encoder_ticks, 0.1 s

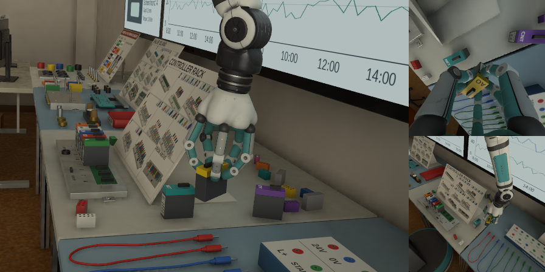R joints 47 77 76 2 34 29, 432 -391 895, -7 10 -99, 21 -97 -12, 29, tips 0 -17 146, 23 -7 145, 11 18 146, -15 26 145, -25 -10 144. Torso joints 983. Base. Camera 124 -1185 1160, 32 92 -24, 95 -31 9
2581,2929,2912,2067,2431,2380,29,0,-17,146,23,-7,145,11,18,146,-15,26,145,-25,-10,144,983,0,0,2048

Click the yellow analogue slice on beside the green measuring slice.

2607,2887,2998,2054,2368,2143,14,1,-3,138,6,-2,136,6,-7,132,-12,9,138,-15,3,139,983,0,0,2048
